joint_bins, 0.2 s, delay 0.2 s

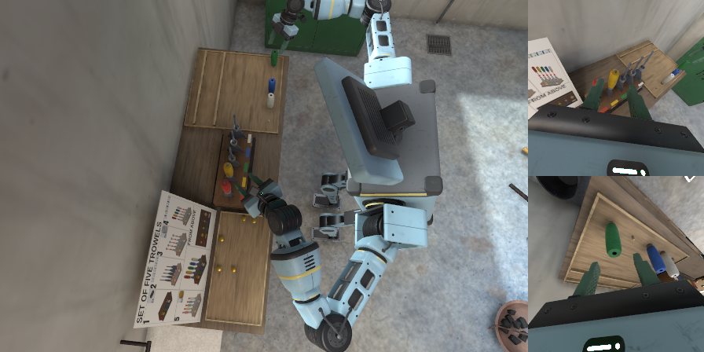R joints 89 91 -66 93 109 -72 -48, 450 -543 141, 28 31 -91, -72 69 1, 60. L joints 127 64 -80 129 -97 50 29, 493 150 344, 60 -60 -53, -70 -71 0, 42. Torso joints 423. Base. Camera 425 428 1282, 1 -31 -95, -99 -11 2

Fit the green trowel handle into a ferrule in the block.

128 128 128 128 128 128 128 138 128 128 128 128 128 128 128 97 128 128 128 128
